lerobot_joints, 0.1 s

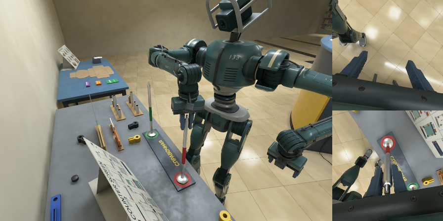R joints 99 -2 -91 69 99 -92 -164, 470 76 332, -2 -1 -100, 81 -58 -1, 20. L joints 77 86 -103 120 87 -92 25, 230 400 167, -44 7 -90, 17 99 0, 82. Torso joints 487. Base. Camera 895 388 721, -61 -60 -52, -70 71 0
{"right_j1.pos": 98.6, "right_j2.pos": -1.9, "right_j3.pos": -91.2, "right_j4.pos": 68.7, "right_j5.pos": 99.4, "right_j6.pos": -92.5, "right_j7.pos": -163.8, "right_grip.pos": 18, "left_j1.pos": 77.3, "left_j2.pos": 86.1, "left_j3.pos": -103.3, "left_j4.pos": 120.3, "left_j5.pos": 87.3, "left_j6.pos": -91.7, "left_j7.pos": 25.4, "left_grip.pos": 75, "t1.pos": 487.4, "forward.pos": 0.0, "left.pos": 0.0, "turn_left.pos": 0.0}

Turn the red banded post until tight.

{"right_j1.pos": 98.6, "right_j2.pos": -1.8, "right_j3.pos": -91.2, "right_j4.pos": 68.8, "right_j5.pos": 99.4, "right_j6.pos": -92.5, "right_j7.pos": -163.8, "right_grip.pos": 13, "left_j1.pos": 77.3, "left_j2.pos": 86.1, "left_j3.pos": -103.3, "left_j4.pos": 120.3, "left_j5.pos": 87.3, "left_j6.pos": -91.7, "left_j7.pos": 25.4, "left_grip.pos": 75, "t1.pos": 487.4, "forward.pos": 0.0, "left.pos": 0.0, "turn_left.pos": 0.0}
